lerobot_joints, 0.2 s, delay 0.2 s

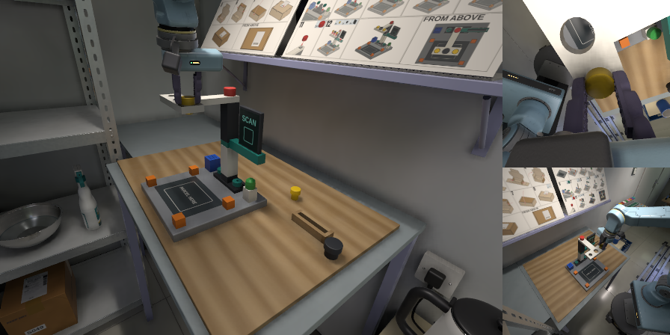R joints 35 11 22 95 -20 81 -73, 500 -109 292, 14 9 -99, 57 -82 0, 25. Torso joints 466. Camera 43 -358 392, 87 19 -44, 24 -97 5
{"j1.pos": 35.2, "j2.pos": 10.9, "j3.pos": 21.7, "j4.pos": 95.1, "j5.pos": -19.7, "j6.pos": 80.9, "j7.pos": -72.9, "grip.pos": 35, "t1.pos": 466.0}

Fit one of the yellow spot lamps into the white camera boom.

{"j1.pos": 35.2, "j2.pos": 10.9, "j3.pos": 21.7, "j4.pos": 95.2, "j5.pos": -19.7, "j6.pos": 80.7, "j7.pos": -72.9, "grip.pos": 56, "t1.pos": 466.0}
